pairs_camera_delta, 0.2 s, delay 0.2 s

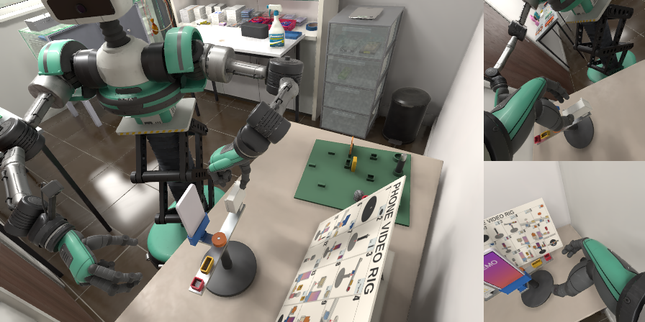R -227 205 574, 79 23 57, 33 62 -71, 72, tips 14 3 124, 24 90 126, 6 91 125, -10 40 66, -21 39 60. L -22 51 672, 10 77 63, 91 19 -37, 33, tips 15 -22 125, 23 -71 126, 6 -71 125, -10 -39 62, -21 -39 57. Base. Camera 721, -12 -73 -68

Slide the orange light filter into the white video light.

R: position x=+0 y=+0 z=+0 thumb thumb_x=+0 thumb_y=+0 thumb_z=+0 index index_x=+0 index_y=+0 index_z=+0 middle middle_x=+0 middle_y=+0 middle_z=+0 ring ring_x=+0 ring_y=+0 ring_z=+0 little little_x=+1 little_y=+0 little_z=-1 | L: position x=+37 y=-26 z=+17 rotation rx=+0.1 ry=+0.1 rz=+0.0 grip=-1 thumb thumb_x=+0 thumb_y=-1 thumb_z=-1 index index_x=+0 index_y=+0 index_z=-1 middle middle_x=+0 middle_y=+0 middle_z=+0 ring ring_x=+0 ring_y=+0 ring_z=+2 little little_x=+0 little_y=+0 little_z=+3 | base forward=+0 left=+0 turn_left=+0.0
